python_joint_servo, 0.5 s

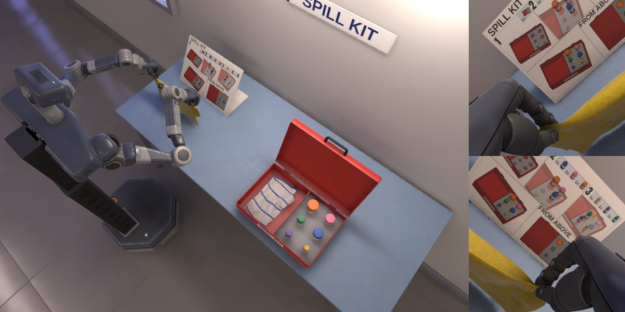R joints 30 63 -66 89 38 -82 37, 587 -114 1008, 0 0 -100, 99 13 0, 0, tips 14 38 125, 21 49 125, 8 52 126, -13 47 121, -27 49 109. L joints 42 71 -75 90 50 -73 34, 589 173 1008, 0 0 -100, -99 15 1, 0, tips 15 -38 125, 22 -50 126, 7 -51 125, -12 -47 121, -28 -49 109. Torso joints 621. Base. Camera 13 -1032 2393, 31 33 -89, 67 -74 -4
right.servo_j([0.529, 1.108, -1.149, 1.558, 0.660, -1.428, 0.653])
right.gripper.move(0.000)
right.move_thumb(0.014, 0.038, 0.125)
right.move_index(0.021, 0.049, 0.125)
right.move_middle(0.008, 0.052, 0.126)
right.move_ring(-0.013, 0.047, 0.121)
right.move_little(-0.027, 0.049, 0.109)
left.servo_j([0.735, 1.233, -1.305, 1.566, 0.864, -1.281, 0.593])
left.gripper.move(0.000)
left.move_thumb(0.015, -0.038, 0.125)
left.move_index(0.022, -0.050, 0.126)
left.move_middle(0.007, -0.051, 0.125)
left.move_ring(-0.012, -0.047, 0.121)
left.move_little(-0.028, -0.049, 0.109)
torso.move(0.621)
base.move(0.000, 0.000, 0.000)

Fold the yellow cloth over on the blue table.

right.servo_j([0.442, 1.205, -1.085, 1.371, 0.719, -1.390, 0.579])
right.move_thumb(0.020, 0.075, 0.105)
right.move_index(0.019, 0.029, 0.115)
right.move_middle(0.005, 0.039, 0.120)
left.servo_j([0.630, 1.321, -1.253, 1.373, 0.937, -1.254, 0.519])
left.move_thumb(0.020, -0.076, 0.104)
left.move_index(0.018, -0.028, 0.114)
left.move_middle(0.005, -0.040, 0.120)
left.move_ring(-0.012, -0.047, 0.122)
left.move_little(-0.028, -0.050, 0.109)
